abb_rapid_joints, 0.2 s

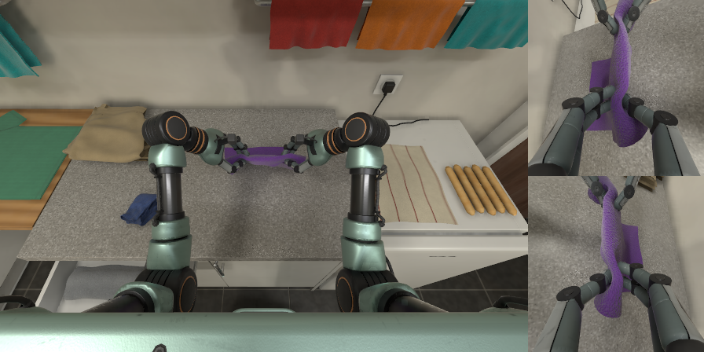R joints 15 -7 109 28 -100 4, 539 -71 304, 32 57 -75, 92 0 39, 4, tips 0 -12 146, 12 9 147, -12 11 147. L joints 16 -9 108 26 -101 3, 540 63 305, 31 -57 -76, -92 1 -39, 7, tips 0 14 146, 12 -8 148, -12 -11 147. Torso joints 840. Base. Head 0 56. Camera 125 0 829, 56 0 -83, 0 -100 0
T_ROB_R: MoveAbsJ [15.4,-7.4,108.6,28.2,-100.2,4.4], vmax, fine, tool0;
T_ROB_R: g_MoveTo 4.2;
T_ROB_R: Set_thumb [0.0,-11.5,145.8];
T_ROB_R: Set_index [11.5,9.0,147.4];
T_ROB_R: Set_middle [-11.5,10.7,146.8];
T_ROB_L: MoveAbsJ [15.8,-9.2,108.1,26.4,-100.7,3.3], vmax, fine, tool0;
T_ROB_L: g_MoveTo 6.9;
T_ROB_L: Set_thumb [0.0,14.1,145.8];
T_ROB_L: Set_index [11.5,-8.3,148.0];
T_ROB_L: Set_middle [-11.5,-11.4,147.0];
Set_torso [840.1];
Set_base [0.0,0.0,0.0];
Set_head [0.0,56.1];

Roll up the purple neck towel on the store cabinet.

T_ROB_R: MoveAbsJ [14.6,-7.2,112.3,29.7,-101.2,4.8], vmax, fine, tool0;
T_ROB_R: g_MoveTo 0.0;
T_ROB_R: Set_thumb [0.0,0.7,140.6];
T_ROB_R: Set_index [11.5,-1.8,142.7];
T_ROB_R: Set_middle [-11.5,1.5,143.3];
T_ROB_L: MoveAbsJ [15.0,-8.9,111.9,28.1,-101.7,3.8], vmax, fine, tool0;
T_ROB_L: g_MoveTo 0.0;
T_ROB_L: Set_thumb [0.0,1.7,140.9];
T_ROB_L: Set_index [11.5,3.7,142.6];
T_ROB_L: Set_middle [-11.5,-2.5,143.6];
Set_base [-0.1,0.0,0.0];
